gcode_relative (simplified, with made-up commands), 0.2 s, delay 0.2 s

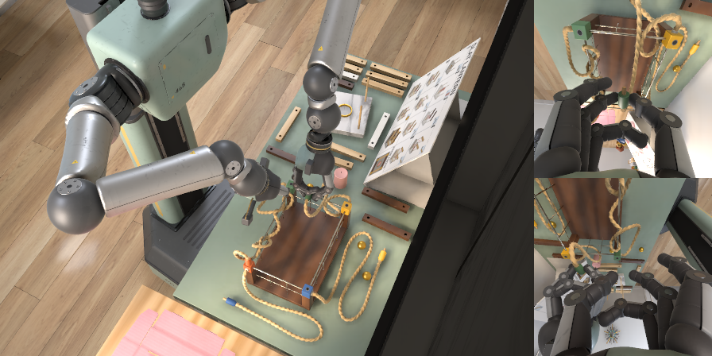R 438 -112 256, -14 41 -90, -95 -32 0, 15, tips 0 -16 145, 23 57 147, 0 16 146, -23 -21 97. L 512 -46 212, 6 -32 -95, 98 19 0, 11, tips 0 16 145, 23 -24 146, 0 -13 147, -23 22 98. Base. Camera 905 -639 1442, -35 39 -85, 81 59 -6

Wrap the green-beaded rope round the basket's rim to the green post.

T1 G91 G1 X36.8 Y6.5 Z-15.8 A1.6 B0.7 C-4.6 S14.4
T2 G91 G1 X1.0 Y-0.4 Z-0.5 A0.0 B0.0 C0.0 S0.0
